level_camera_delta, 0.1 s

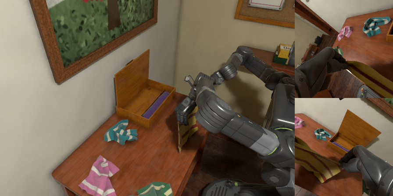R 277 747 952, -17 98 -11, -88 -11 47, 0, tips 15 43 124, 24 50 126, 3 48 126, -12 47 121, -28 49 109. L 177 748 764, 11 99 -4, 89 -8 45, 0, tips 15 -46 125, 20 -57 127, 3 -48 126, -12 -47 122, -28 -49 109. Camera 982, 0 62 78, 100 0 0

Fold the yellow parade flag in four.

R487513507500500500500t502522490i496486494m502493496r500500500l500500500 L487513507500500500500t502476490i500518493m501507496r500499500l500500500
